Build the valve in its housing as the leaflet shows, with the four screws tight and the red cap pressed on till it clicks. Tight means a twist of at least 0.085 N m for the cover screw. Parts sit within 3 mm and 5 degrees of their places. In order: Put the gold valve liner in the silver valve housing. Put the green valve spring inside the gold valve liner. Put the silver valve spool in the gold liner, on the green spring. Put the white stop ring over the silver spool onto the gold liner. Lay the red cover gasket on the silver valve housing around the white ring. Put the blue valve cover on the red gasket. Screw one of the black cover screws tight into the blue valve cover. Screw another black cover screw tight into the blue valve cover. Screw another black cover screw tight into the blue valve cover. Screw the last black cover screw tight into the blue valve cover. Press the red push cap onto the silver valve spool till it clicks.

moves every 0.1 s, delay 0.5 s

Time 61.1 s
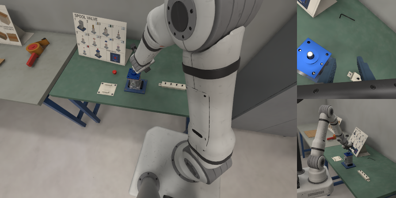C562 R495643384504578563575456549044e520523299

R514515499495470489500
R513513499495473490500
R513513499495474490500
R515515498494471489500
R517518498493467488500
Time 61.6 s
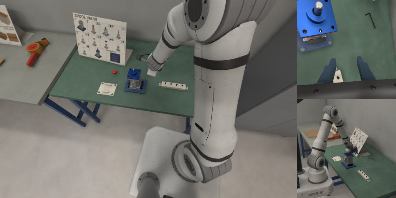C562 R504651384490586551516451586044e527525305

R518518499492466488500
R519519498492466488500
R520521497492465488500
R521522498491466488500
R521524498490467489500
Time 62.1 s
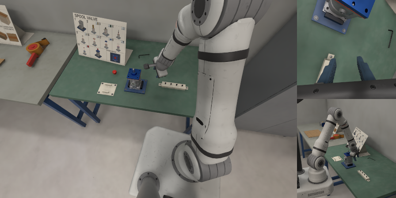C562 R511659383485592536465461585044e531528311

R520524498491471490500
R515521499493480493500
R508515499495489496500
R502507499498496498500
hold
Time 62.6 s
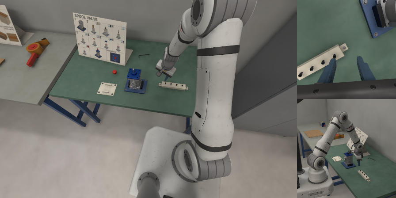C562 R522671382492599511410488542044e534538324

hold
R500499500500500500500
R500501500500500500476
R500504501
R500506501
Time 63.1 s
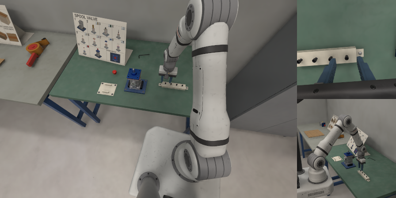C562 R528679381500600500401500517044e534544329

R500508501
R501509501
R500509500
R500506500
R500503500
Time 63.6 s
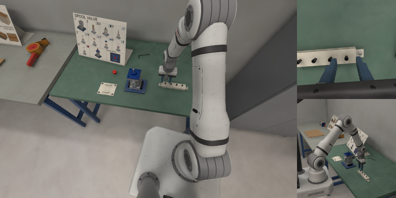C562 R528680382500600500401500517036e534545330

hold
hold
R500500499500500500480
hold
hold
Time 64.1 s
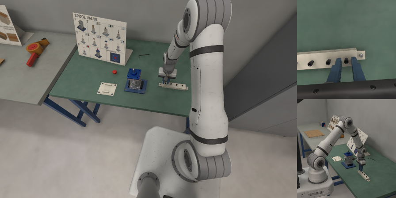C562 R528684382500600500401500517020e534547332

hold
R500499500
R500493500
R500485501
R498474501500490500500
R495464501500476500500
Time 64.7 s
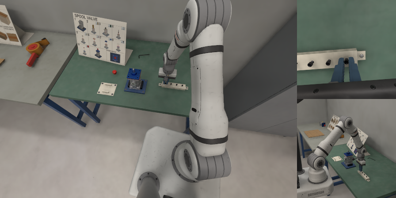C562 R528684382500600500401500517008e534548333

R491463501500467500500
R488469501500462500500
R485475502499461500500
R484478502499461500500
R483481501500461500500
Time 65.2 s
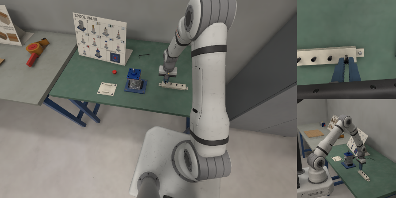C562 R527676382500600500400500506008e534541327

R482483501500461501500
R481485501499460501500
R482487502500460500500
R481488502500461500500
R480488502500461501500
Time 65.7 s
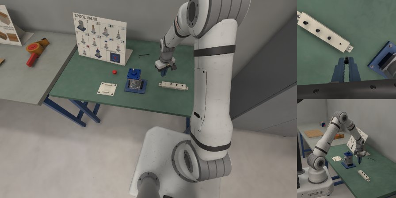C562 R520661383500600500420501439008e531535319

R480489502500461501500
R480490502500461500500
R478491502500461500500
R477492502500461500500
R476492502500461501500
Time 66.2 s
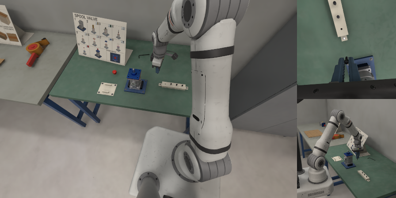C562 R510653384500600500483500402008e526533316

R475492502500461501500
R472493502500461500500
R469495503500462500500
R474500502500470500500
R483506501500481501500
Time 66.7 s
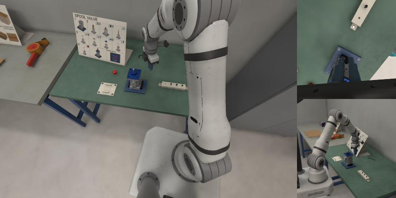C562 R499649385500600500547500412008e522533315

R491506501500491501500
R497502500500497500500
hold
hold
R500500500
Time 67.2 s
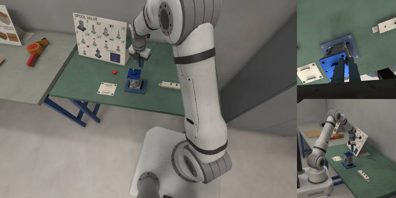C562 R484646386500600500594500465008e515536316

R500501500
R501502500
R501504500
R500505500
R500505500
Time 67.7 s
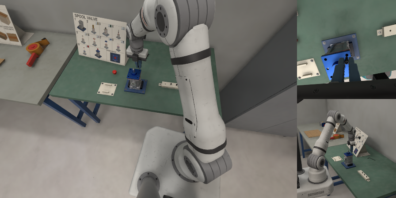C562 R482647386500600500595500470008e514537316

R500505499
R500505499
R500505500
R500505500
R500505500
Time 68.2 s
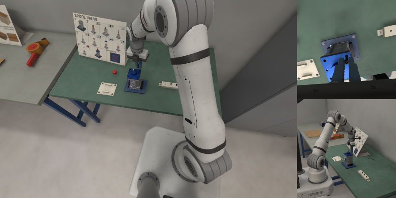C562 R482649386500600500595500470008e514537317

R500505500
R500505500
R500505500
R500504500
R500500500
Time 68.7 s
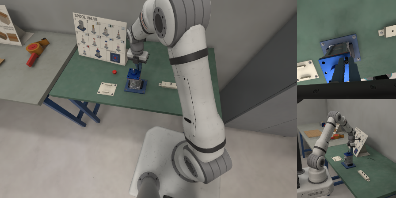C562 R482652386500600500595500470008e513539318

hold
hold
hold
hold
hold
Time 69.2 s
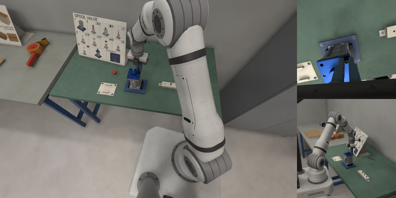C562 R482654386500600500595500469008e513539319

R499500500500504500500
R499500500500524500500
R499501500500546500500
R500501500500557500500
R500501500501559500500
R500501500500559500500
R500501500500559500500
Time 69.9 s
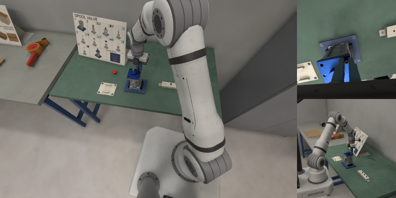C562 R482654386500600500593500463008e513539319

R500501499500559499500
R501501499500559499500
R500501499500559500500
R500501499500559500500
R500501498500558500500
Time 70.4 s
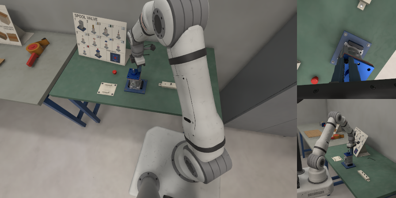C562 R482654386499600501513501401008e513539319

R500501498500558500500
R500501498500559500500
R500501498499559500500
R499501498499559500500
R499501498500559500500
